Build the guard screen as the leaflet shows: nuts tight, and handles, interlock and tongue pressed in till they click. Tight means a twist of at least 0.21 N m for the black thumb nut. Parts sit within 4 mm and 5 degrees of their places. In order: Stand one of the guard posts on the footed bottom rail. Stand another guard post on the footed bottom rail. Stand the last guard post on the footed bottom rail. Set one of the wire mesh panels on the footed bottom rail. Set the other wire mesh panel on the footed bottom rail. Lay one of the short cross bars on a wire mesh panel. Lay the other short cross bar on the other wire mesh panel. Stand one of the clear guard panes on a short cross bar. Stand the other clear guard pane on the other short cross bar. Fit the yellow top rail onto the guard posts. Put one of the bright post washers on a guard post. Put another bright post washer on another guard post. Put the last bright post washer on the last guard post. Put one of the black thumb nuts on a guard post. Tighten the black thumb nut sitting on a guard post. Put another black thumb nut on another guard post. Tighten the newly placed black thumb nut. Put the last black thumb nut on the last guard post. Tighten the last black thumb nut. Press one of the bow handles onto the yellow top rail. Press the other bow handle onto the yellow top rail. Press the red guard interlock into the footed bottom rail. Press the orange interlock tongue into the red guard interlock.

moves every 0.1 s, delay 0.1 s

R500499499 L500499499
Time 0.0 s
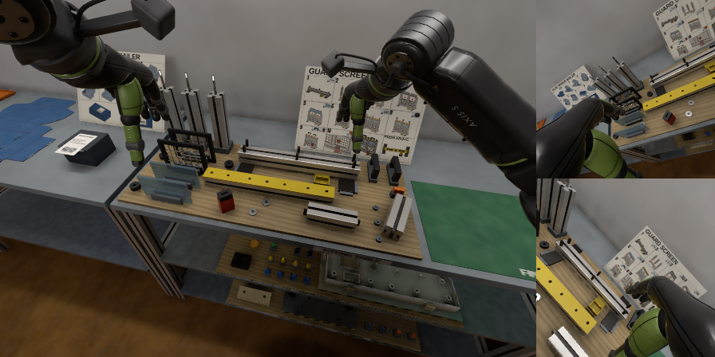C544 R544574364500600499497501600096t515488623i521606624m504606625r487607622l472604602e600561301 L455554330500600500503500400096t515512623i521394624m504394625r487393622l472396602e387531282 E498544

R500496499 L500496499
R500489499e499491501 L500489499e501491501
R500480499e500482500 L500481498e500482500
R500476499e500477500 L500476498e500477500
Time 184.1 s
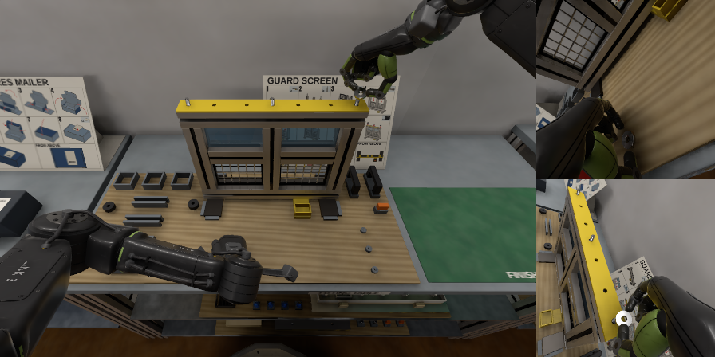C549 R549568368500600499430500571009t517529607i518564608m506544567r490541560l479540555e607544294 L476654311474596497509500400021t517479606i517428607m506457575r490460566l479461560e416593297 E500549

Lt500494500i501506500
Lt500492500i500504500m500500499
Lt500498499m500500498r500500499l500500499
Lt500499499i501503499m500500497r500500497l500500497
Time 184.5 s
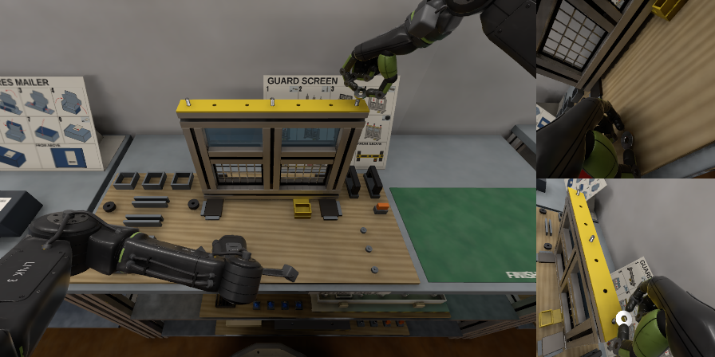C549 R549568368500600499430500571009t517529607i518564608m506544567r490541560l479540555e607544294 L476654311474597497509500400014t517473606i517431607m506457574r490460566l479461560e416593296 E500549

Lt500500499m500500497l501500497
Lt500498500i500503499m500500497r500500497
Lt500498500i500503500m500500497r500500497l501499498
L499499499t500498500i500503500m500500497r500500497l500500498
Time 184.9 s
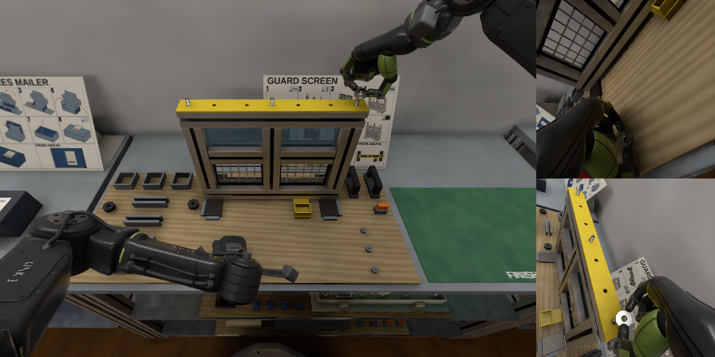C549 R549568368500600499430500571009t517529607i518564608m506544567r490541560l479540555e607544294 L476655311474597497509500400013t517473605i518433606m506456571r490460563l479461557e416593296 E500549

Lt500498500m500500497r500500497l500500498
Lt500498500i500503500m500500497l500500498
Lm500500497r500499498l500499498
Lt501497499m500499498
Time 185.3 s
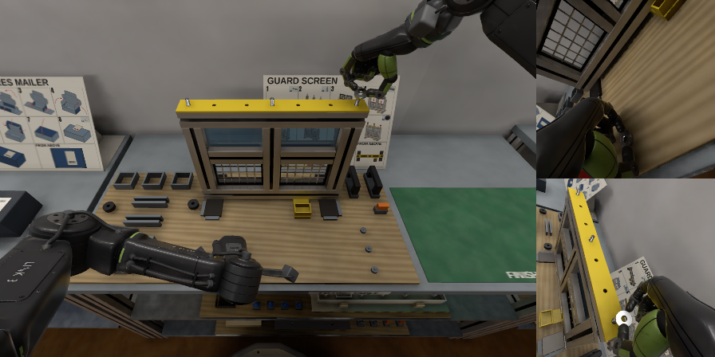C549 R549568368500600499430500571009t517529607i518564608m506544567r490541560l479540555e607544294 L476655311474597497509499400010t517471606i518435607m506456567r491460560l479461554e416593296 E500549

Li501504499m500499498l500499499
Lr499499499l500499499
hold
Lr499499499
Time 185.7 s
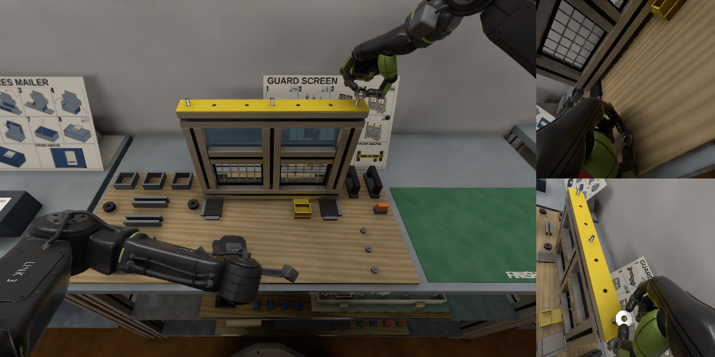C549 R549568368500600499430500571009t517529607i518564608m506544567r490541560l479540555e607544294 L476654311474597497509499400010t518471606i518435607m506455564r490459558l479459552e416593297 E500549

L499496499r500499499
L499491499
L500484500
L501478501t500498500m500500501r500500501
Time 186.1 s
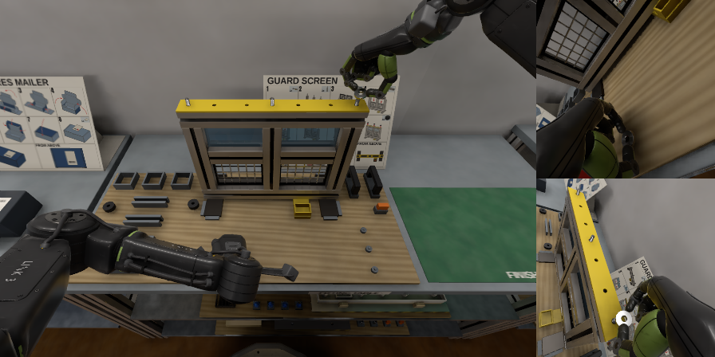C549 R549568368500600499430500571009t517529607i518564608m506544567r490541560l479540555e607544294 L476651311474597497509499400010t518471606i518436607m506455564r490458557l478459552e416592297 E500549

L503469505500501499500i500502500m500500502r500500502l500500501
L505461511500503499500m500501503l500501502e500479512
L505455515499508498500r500500502e494472512
L504452517498513496500t500497499i500503499e485466509
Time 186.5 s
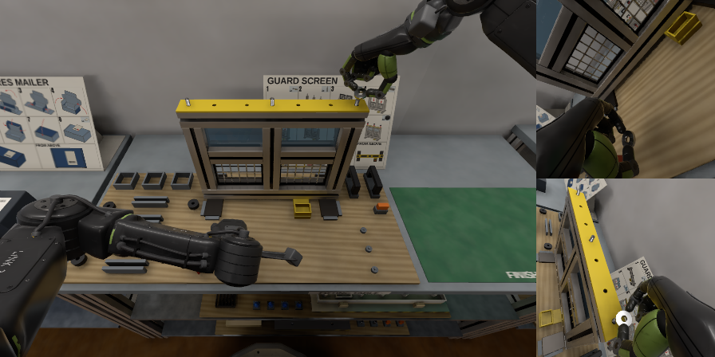C549 R549568368500600499430500571009t517529607i518564608m506544567r490541560l479540555e607544294 L478635316476597498503499400009t518471607i518436608m506456567r490458559l478460554e415584301 E500549

L501451517498516495500
L498451517498517495500
L494451516499517495500
L490451516499517495500
